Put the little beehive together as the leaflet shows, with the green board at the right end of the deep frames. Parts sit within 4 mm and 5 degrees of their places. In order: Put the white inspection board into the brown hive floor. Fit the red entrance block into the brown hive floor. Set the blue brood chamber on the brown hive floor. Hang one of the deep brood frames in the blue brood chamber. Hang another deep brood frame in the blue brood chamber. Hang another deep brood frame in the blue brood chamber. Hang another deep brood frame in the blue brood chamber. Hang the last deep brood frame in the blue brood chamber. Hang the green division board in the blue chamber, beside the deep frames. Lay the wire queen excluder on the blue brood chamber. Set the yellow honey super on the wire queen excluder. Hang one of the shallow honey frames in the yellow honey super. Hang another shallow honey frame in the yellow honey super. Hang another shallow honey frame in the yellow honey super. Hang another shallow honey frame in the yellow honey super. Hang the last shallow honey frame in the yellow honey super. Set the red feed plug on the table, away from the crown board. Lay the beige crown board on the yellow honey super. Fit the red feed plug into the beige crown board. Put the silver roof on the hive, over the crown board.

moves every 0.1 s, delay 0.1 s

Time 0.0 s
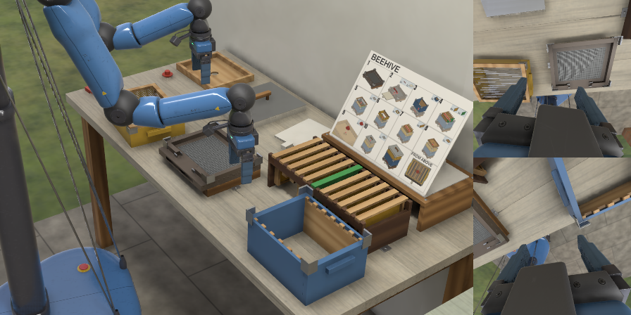C533 R506787682500600500531500405094e427741689 L475773800500600500531500405094e399739797

hold
L503500497500500497500
L508501492500500492500
L515504481500500492500
L522507469500500496500
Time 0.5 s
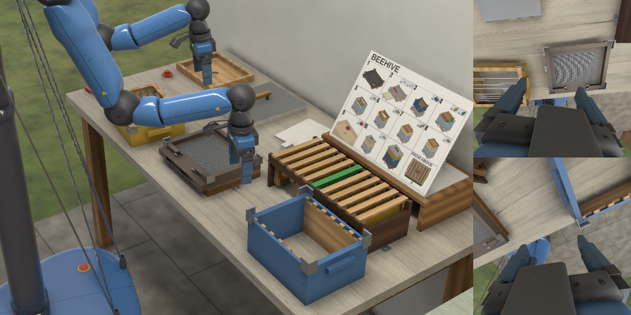C533 R506787682500600500531500405094e427741689 L477774797507600499531497405094e397739796

L515507471500500502500
L497507484500500508500
L476510497500500508500
L459513506
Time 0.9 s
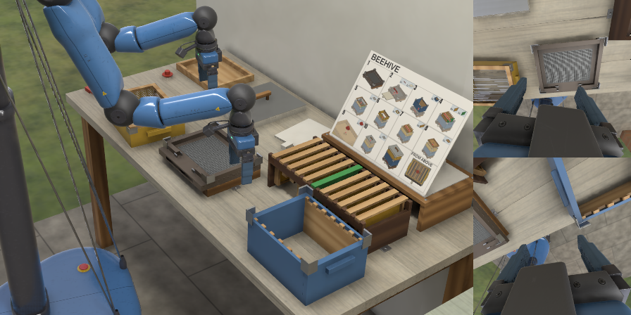C533 R506788682500600500531500405094e427741689 L480777788502600500531499405094e401737792

R498498501 L448515511
L446515512
L446514511
L447511510
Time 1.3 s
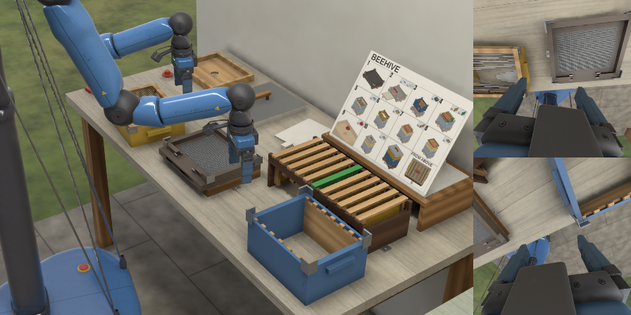C533 R506787682500600500531500405094e427741689 L458784793501600500531499405094e383745794

L448508510
L448506511
L446503512
L445500512
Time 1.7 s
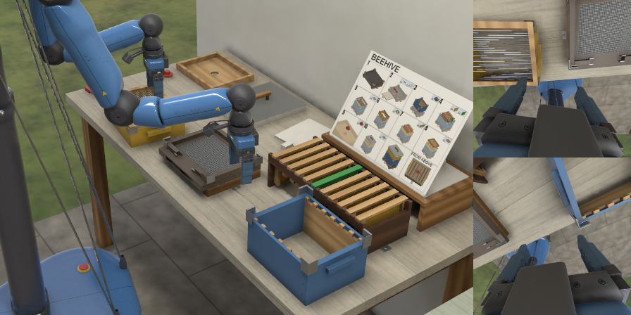C533 R506788682500600500531500405094e427741689 L435787798501600500531499405094e360748795

L445499511
L446498511
L447498511
L447498510501500501500
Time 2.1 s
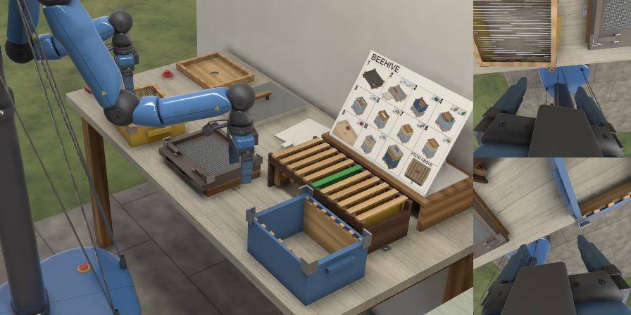C533 R506787682500600500531500405094e427741689 L410786803501600499531499405094e336745792

L451498509
L459498508
L473499506
L489500503
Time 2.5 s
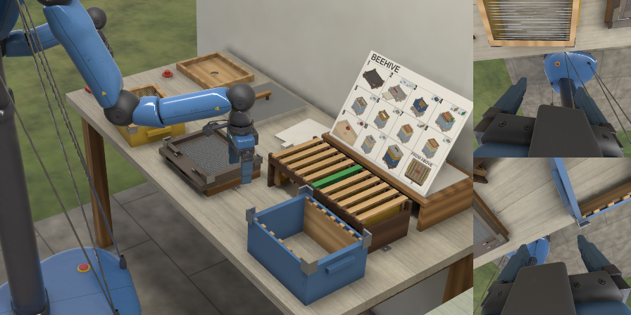C533 R506787682500600500531500405094e427741689 L391786807500600500531500405094e318737780

hold
hold
hold
hold
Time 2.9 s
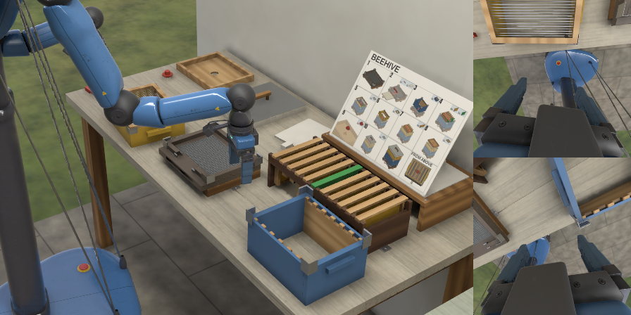C533 R506787682500600500531500405094e427741689 L390786808500600500531500405094e316736778

B501500503
B503499511
B507499522
B511499533
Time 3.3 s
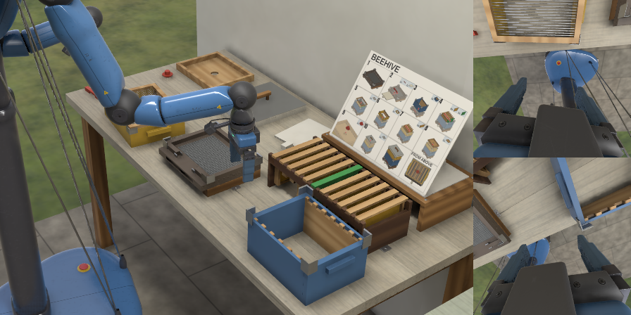C533 R508787685500600500533500406094e428741690 L389786808500600500533500406094e316736777

L502500501 B514499543
B517498552
B519498560
B521498567
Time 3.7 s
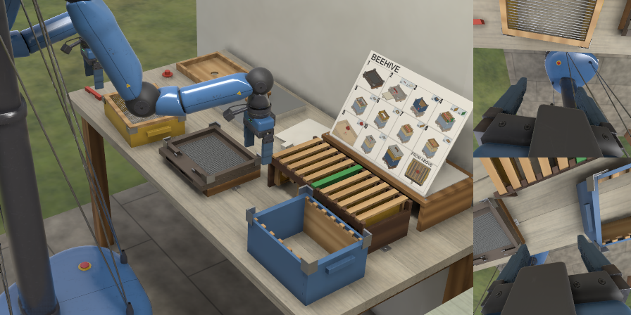C533 R521787709500600500546500411094e440741701 L385786814500600500546500411094e317736773

B523498572
B524497575
B524498577
B525498578
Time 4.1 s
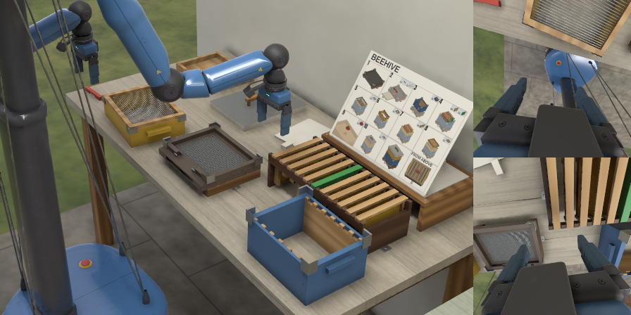C533 R532787749500600500565500424094e455741723 L377786821500600500565500424094e320736766

B524498575
B523498573
B522498568
B520498561
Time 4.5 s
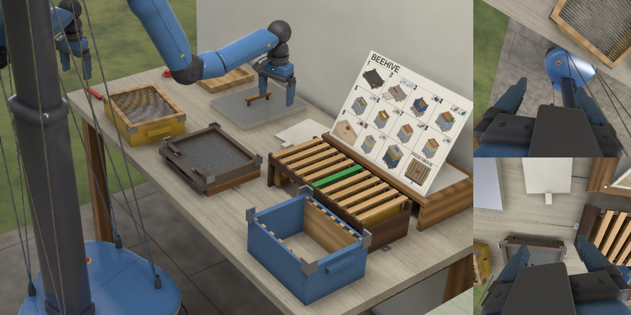C533 R535787792500600500580500440094e466741749 L368786827500600500581500441094e324736760

B517498554
B514498545
B511498535
B508499525
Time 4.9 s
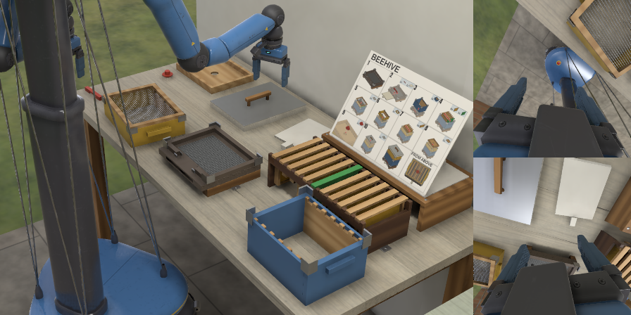C533 R532787821500600500589500454094e470741769 L361786830500600500589500454094e329736756

B504499514
hold
hold
hold
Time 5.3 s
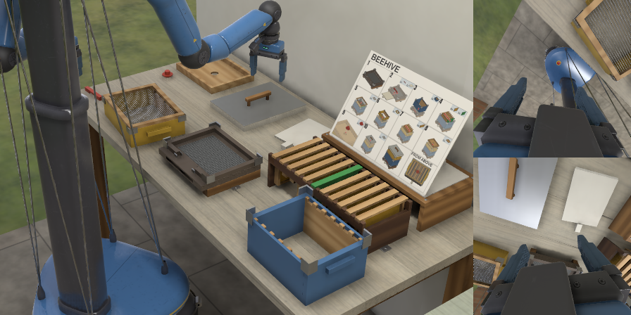C533 R530787827500600500590500457094e471741775 L359786830500600500590500457094e330736755

hold
hold
hold
R505510492503504498460
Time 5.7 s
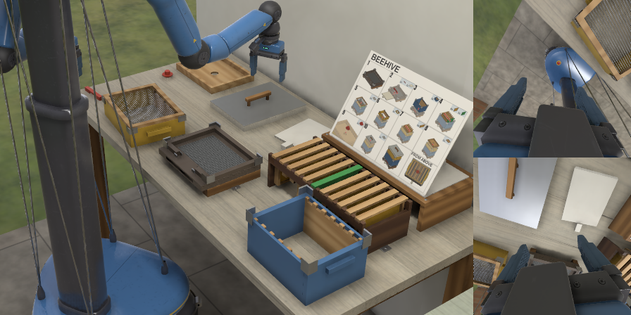C533 R530787827500600500590500457094e471741775 L359786829500600500590500457094e330736755

R511522483506507496460
R515533477507509495460
R518540475508511494500
R519544474509512494500
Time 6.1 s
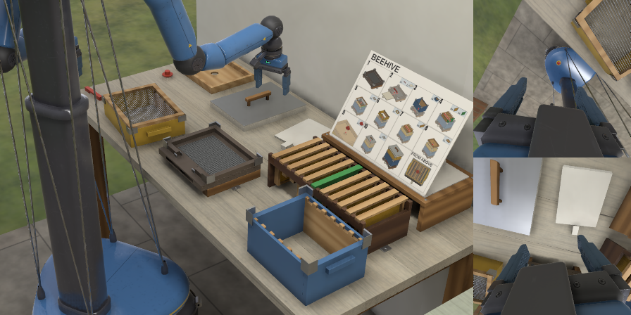C533 R535798819506599508585499447090e468743769 L359786829500600500590500457094e330736755

R518545474509511493463
R518544474508511493500
R517542475508511493500
R515537477507510494500
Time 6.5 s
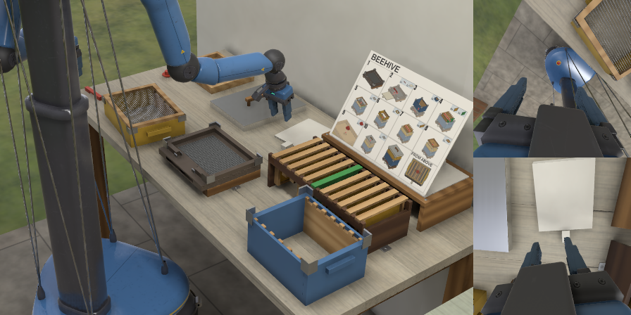C533 R543818808518597518574499433046e463745762 L359786829500600500590500457094e330736755

R512530481506508495500
R507517489
R502505497501502499500
hold
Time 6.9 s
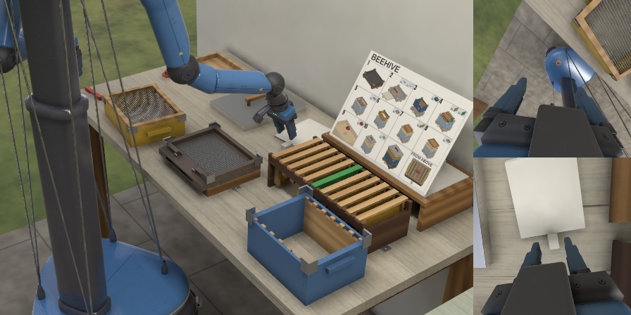C533 R547828801525594523568500427046e463746759 L359786829500600500590500457094e330736755

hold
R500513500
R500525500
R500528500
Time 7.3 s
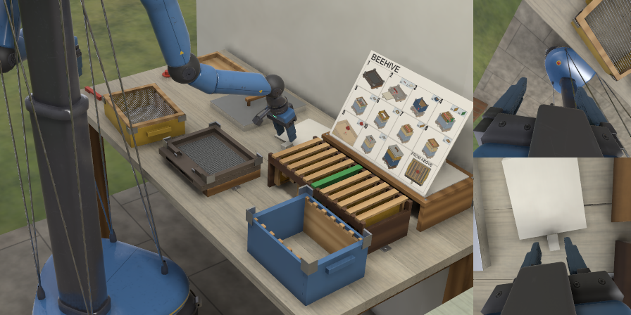C533 R547832801525594523567500426046e464745760 L359786829500600500590500457094e330736755

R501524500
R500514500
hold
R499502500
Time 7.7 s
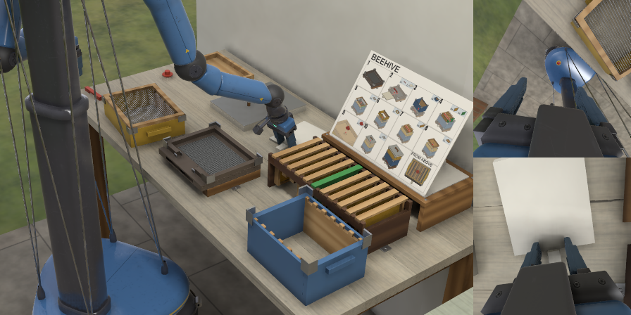C533 R548839802526594523567500426046e469744762 L359786829500600500590500457094e330736755

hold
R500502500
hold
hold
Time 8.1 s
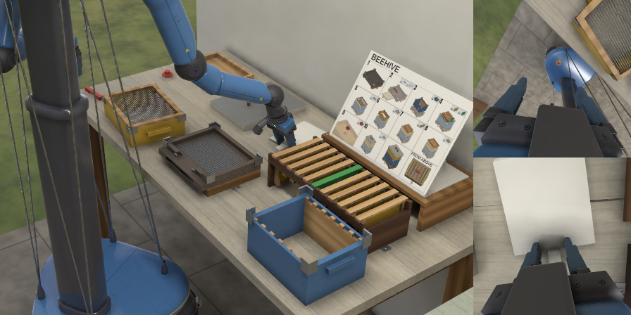C533 R548839802525594523567500426046e469744762 L359786829500600500590500457094e330736755

R500501500
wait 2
R499499499
R495489496
R491479491
R489488488
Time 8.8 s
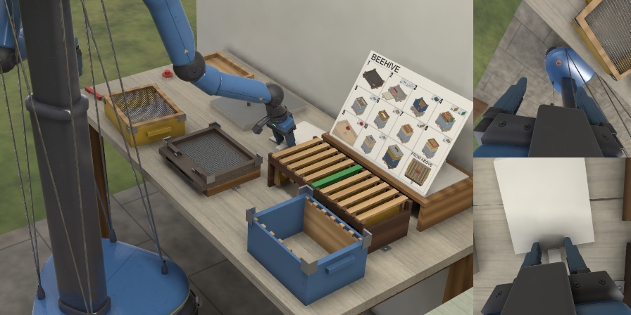C533 R547838801525594523567500426046e466745761 L359786830500600500590500457094e330736755

R489503489
R493515493
R498520498
R501513500
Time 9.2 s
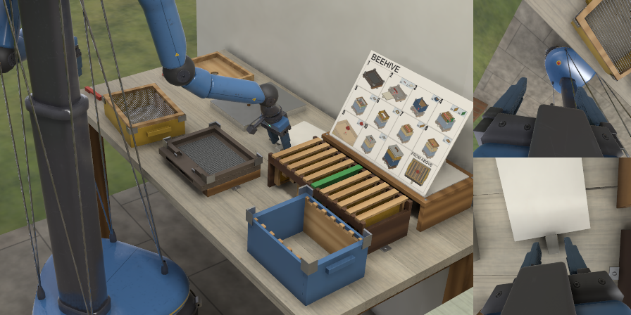C533 R542837797525594523567500426046e461746758 L359786829500600500590500457094e330736755

R500504500
hold
R499500500500500500460
R500499500500500500460
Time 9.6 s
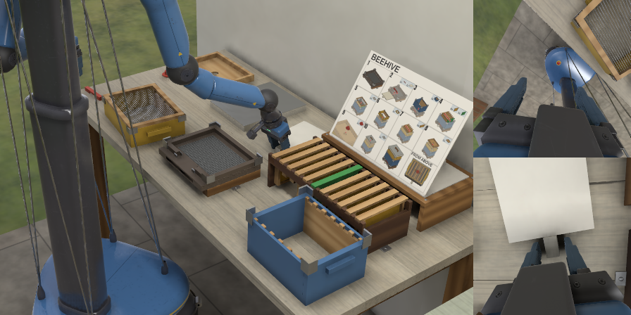C533 R543841797525594523567500426046e463746758 L359786830500600500590500457094e330736755

R500499500500500500460
R500500500
R500501500500500500469
hold
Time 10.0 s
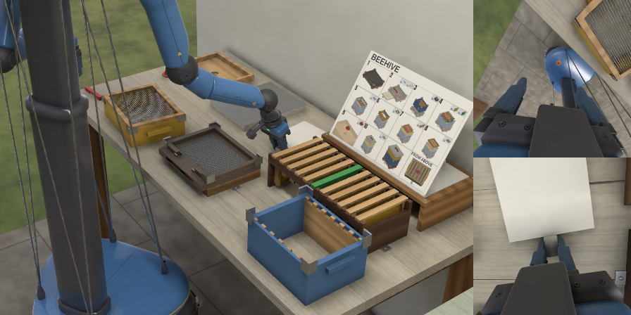C533 R542841797525594523567500426024e463746759 L359786829500600500590500457094e330736755

R499499500500499500500
R495491497500496500500
R489481493500492500500
R482475489501487500500
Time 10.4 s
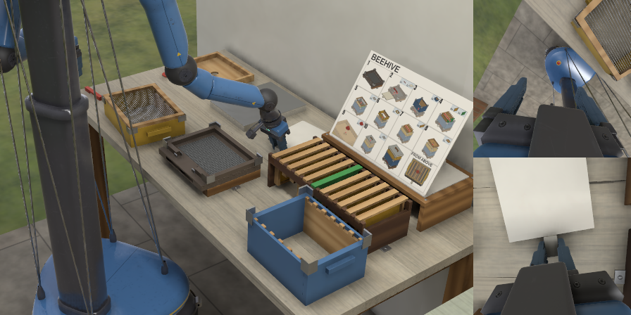C533 R541840796524594523569500428023e461746758 L359786829500600500590500457094e330736755

R477475486501484500500
R475475485500484499500
R475476485500484499500
R475477485500483500500
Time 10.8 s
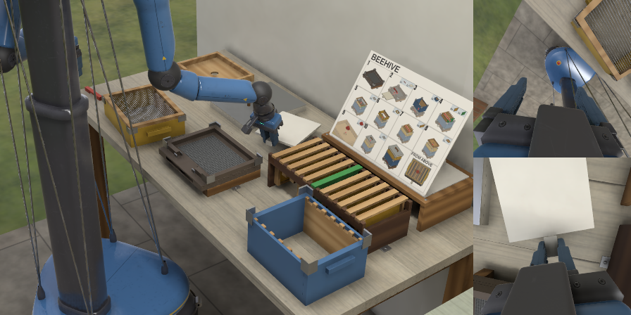C533 R532829790519594528583500445023e448748753 L359786829500600500590500457094e330736755

R476477485500483500500
R476477485501483500500
R477479486501484500500
R484488496500488500500
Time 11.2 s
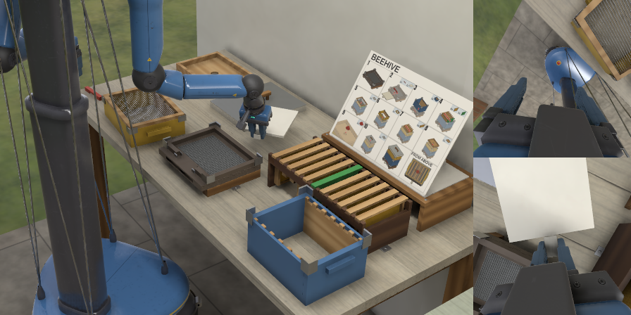C533 R521818784511594532595500469023e437748750 L359786830500600500590500457094e330736755

R492497506500492501500
R498500507500496501500
R500500503501498500500
hold
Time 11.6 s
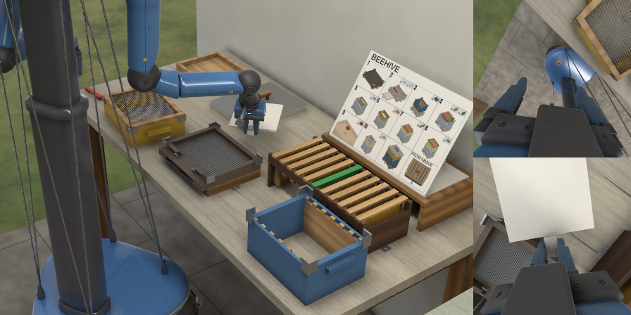C533 R516815784506594533598501482023e435748750 L359786829500600500590500457094e330736755

hold
hold
R500499500 B499503497
B497507491
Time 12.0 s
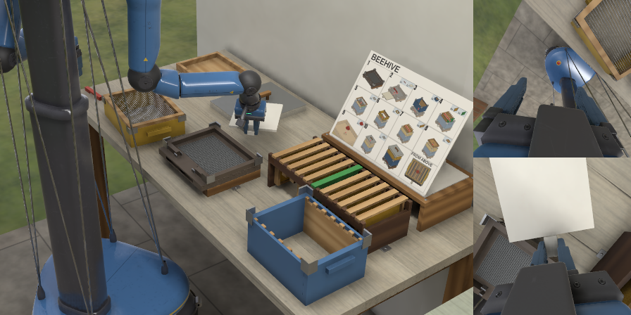C533 R516816784506594534598500482023e435748750 L359786829500600500590500457094e330736755

B494513484
B492518478
B491523473
B489527467
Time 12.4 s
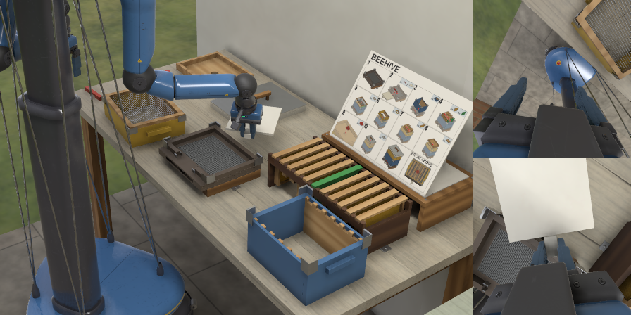C533 R512816779507594533597501478023e429748748 L357786831499600500588501453094e324736758

B487532462
B486536457
B486539453
B485541450
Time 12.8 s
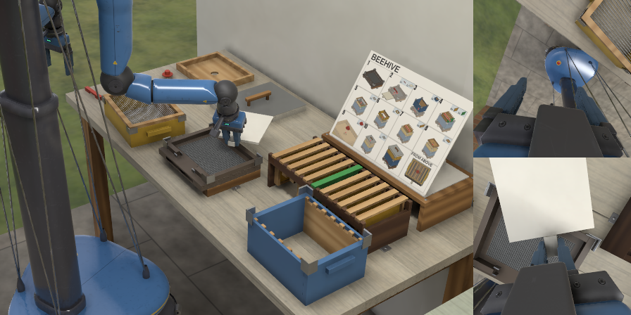C533 R499816765511594532594501467023e413748744 L351786835500600500582500443094e310736767

B483544447
B482546445
B483546444
B483547444
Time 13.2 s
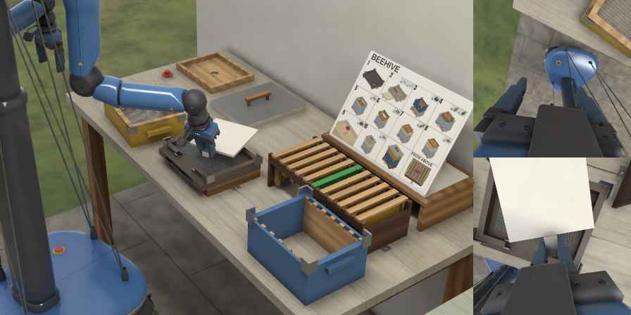C533 R479816750516594530588500452023e391748743 L344786842500600500572500431094e292736781

B482547444
B483546445
B484544447
B484542449
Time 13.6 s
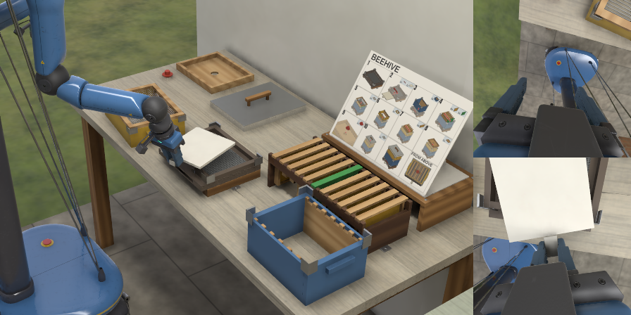C533 R454815737521594527578500438023e366748745 L337786851500600500559500419094e276736800

B484539452
B486536456
B487533461
B489529465
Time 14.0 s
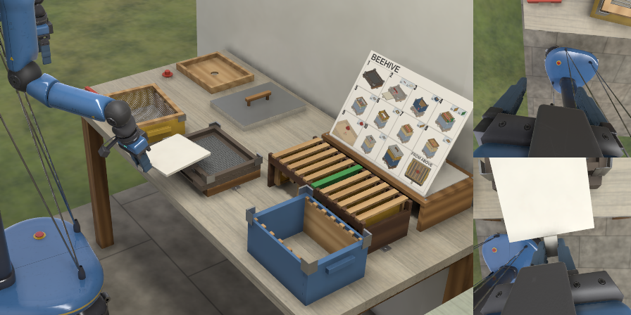C533 R431815729525594523568500427023e346748750 L333786860500600500547500411094e265736818

B490524470
B492519477
B494514483
B496509489
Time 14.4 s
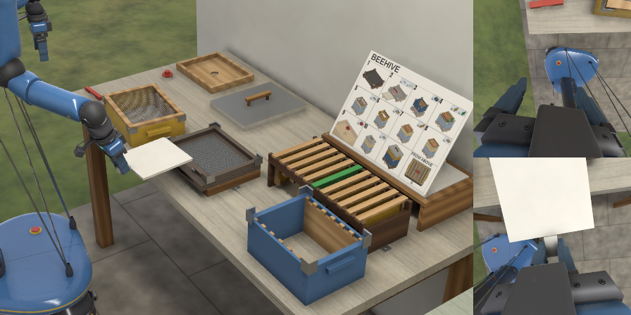C533 R417815726527594521561500421023e334748755 L331786865500600500538500408094e260736830

hold
hold
hold
hold
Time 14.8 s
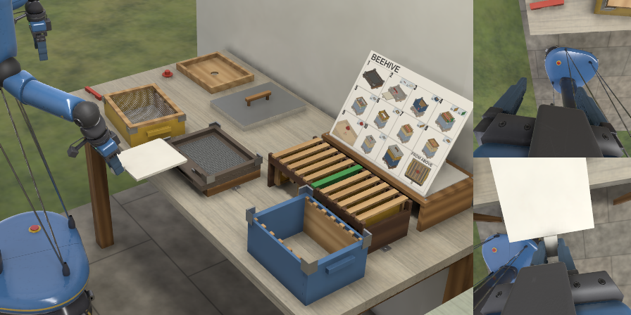C533 R414815726527594520559500420023e331748756 L330786866500600500536500407094e258736832

hold
hold
R499514497500501500500
R500530494500502500500
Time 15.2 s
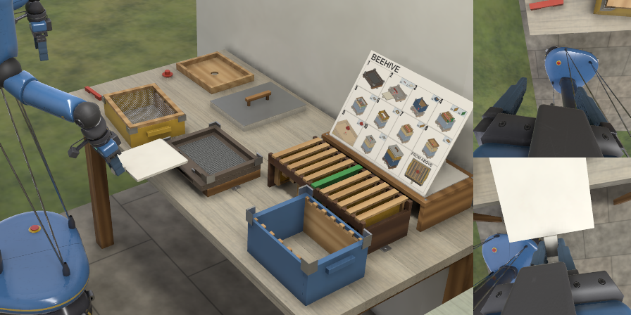C533 R414816726527594521559500420023e331748756 L330786866500600500536500407094e259736832

R501535493500502499500
R501532494500502499500
R500519497
R499505499
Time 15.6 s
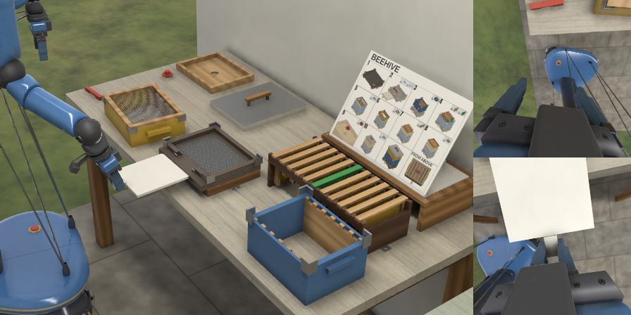C533 R414830723528594520557500418023e335748754 L330786866500600500536500407094e258736832

hold
hold
hold
hold
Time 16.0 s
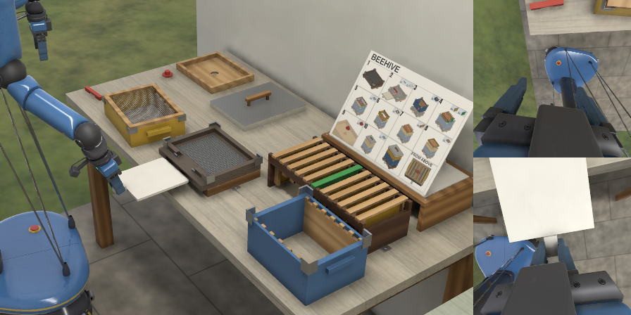C533 R414831723528594519557500418023e336748753 L330786866500600500536500407094e258736832

R504501502
R508501505
R509500506
R508499506
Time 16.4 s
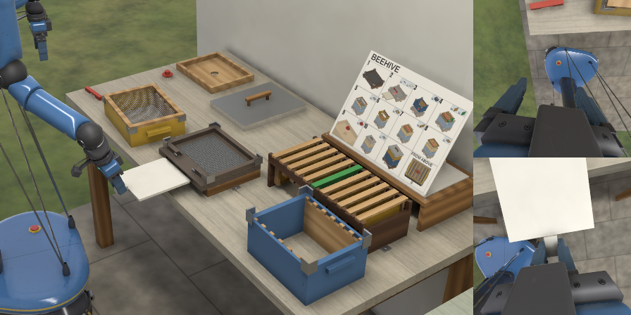C533 R416832724528594519557500418023e336748753 L330786866500600500536500407094e258736832

R504499504500501499500
hold
hold
R500499499501500500500
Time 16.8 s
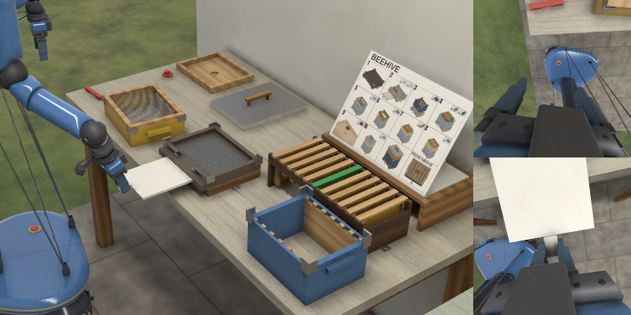C533 R418832725528594519556500417023e337748752 L330786866500600500536500407094e258736832

hold
hold
R511500508
R522500517
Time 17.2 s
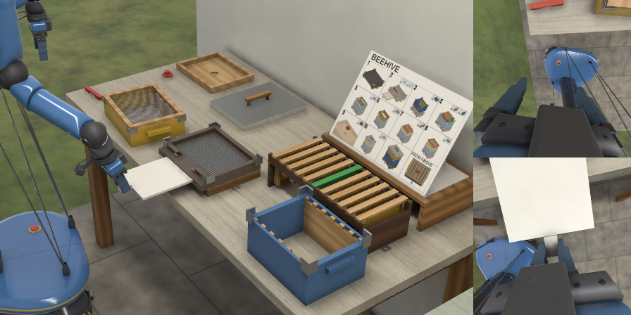C533 R418832725528594519556500417023e337748752 L330786866500600500536500407094e258736832

R531499522
R535500525
R537500527
R537500527
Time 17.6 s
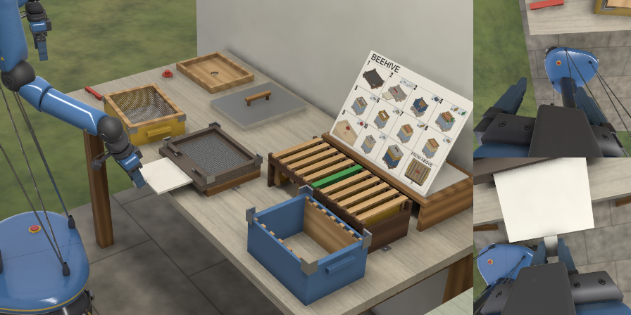C533 R431832734528594519556500417023e344748749 L330786866500600500536500407094e258736832

R536499526
R534500525
R526500520
R518500514
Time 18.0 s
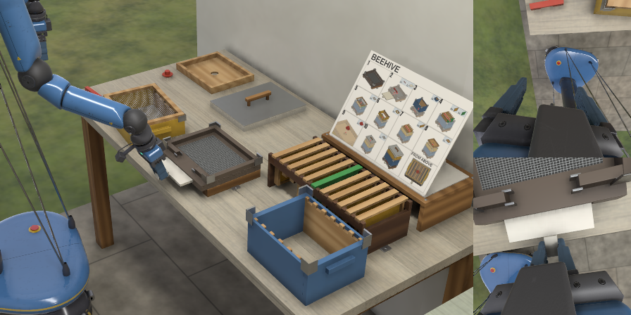C533 R447832745528594519556500417023e358746748 L330786866500600500536500407094e258736832

R514500510
R511500508
R506500505
hold
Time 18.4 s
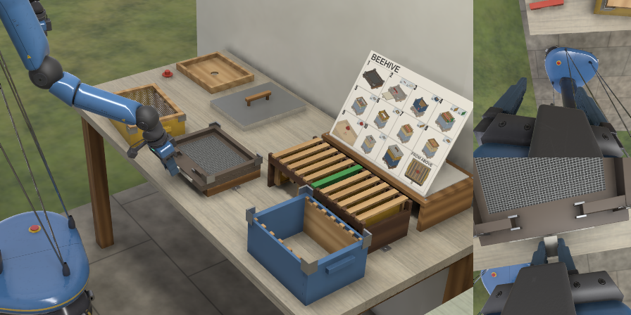C533 R454832750528594519556500417023e365744748 L330786866500600500536500407094e258736832

hold
R502500502500500500517
hold
hold
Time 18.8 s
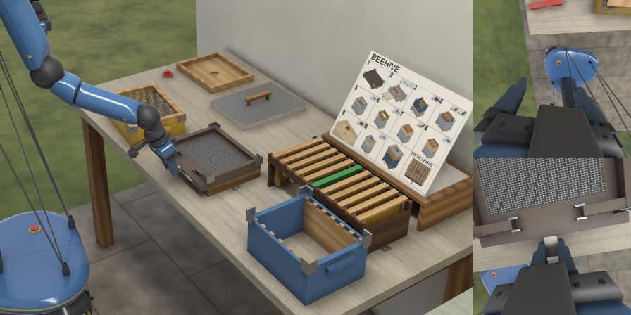C533 R454832750528594519556500417023e365744748 L330786866500600500536500407094e258736832

hold
hold
hold
R499491499 L506501503500503499460
